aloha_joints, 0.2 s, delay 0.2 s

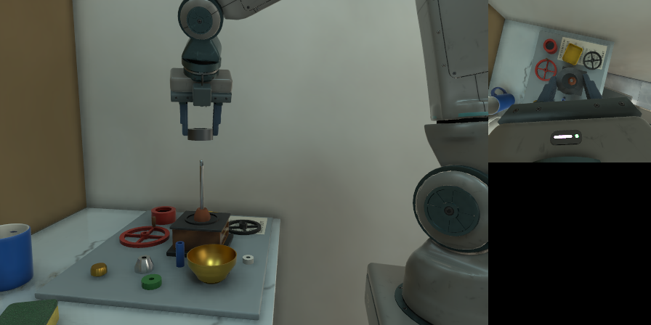R joints 42 6 40 108 -37 59 -99, 510 -129 271, 21 -46 -86, -91 -41 0, 50. Torso joints 488. Camera 257 504 316, 24 -96 -17, -97 -25 1
[0.725, 0.102, 0.705, 1.887, -0.638, 1.025, -1.729, 0.46, 0.488]

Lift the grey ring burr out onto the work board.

[0.533, 0.319, 0.740, 1.608, -0.771, 1.247, -1.590, 0.37, 0.488]
